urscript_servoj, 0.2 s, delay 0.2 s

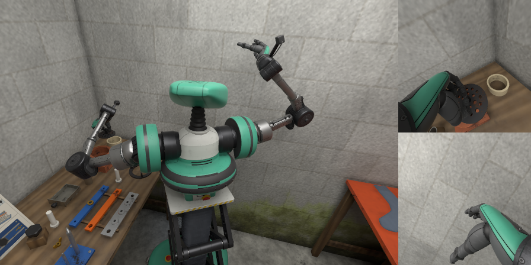R joints 2 102 102 131 -102 98 -32, 205 -265 772, 86 44 25, 45 -89 3, 96, tips 15 -12 123, 21 106 124, 4 106 125, -13 107 122, -28 104 102. L joints 32 63 -12 109 37 -93 80, 522 434 223, 21 -13 -97, -52 -85 0, 2, tips 18 -33 107, 19 -56 109, 6 -45 63, -10 -42 56, -22 -42 51. Torso joints 278. Base. Camera -646 218 871, 82 -27 -51, -28 -96 5
servoj([0.0339, 1.7856, 1.7719, 2.2838, -1.7747, 1.7035, -0.5642]) # right
rq_move(0) # right
set_thumb([0.015, -0.012, 0.123]) # right
set_index([0.021, 0.106, 0.124]) # right
set_middle([0.004, 0.106, 0.125]) # right
set_ring([-0.013, 0.107, 0.122]) # right
set_little([-0.028, 0.104, 0.102]) # right
servoj([0.5584, 1.1010, -0.2079, 1.9025, 0.6402, -1.6242, 1.3912]) # left
rq_move(248) # left
set_thumb([0.018, -0.033, 0.107]) # left
set_index([0.019, -0.056, 0.109]) # left
set_middle([0.006, -0.045, 0.063]) # left
set_ring([-0.010, -0.042, 0.056]) # left
set_little([-0.022, -0.042, 0.051]) # left
set_torso([0.278])
set_base([0.000, 0.000, 0.0000])

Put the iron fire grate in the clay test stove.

servoj([0.0335, 1.7834, 1.7715, 2.2842, -1.7749, 1.7038, -0.5649]) # right
servoj([0.1317, 1.2009, 0.0229, 1.8810, 0.6597, -1.3618, 1.4226]) # left
rq_move(255) # left
set_thumb([0.019, -0.045, 0.099]) # left
set_index([0.022, -0.038, 0.096]) # left
set_ring([-0.010, -0.041, 0.057]) # left
set_little([-0.022, -0.042, 0.050]) # left
set_base([0.000, 0.000, -0.0004])
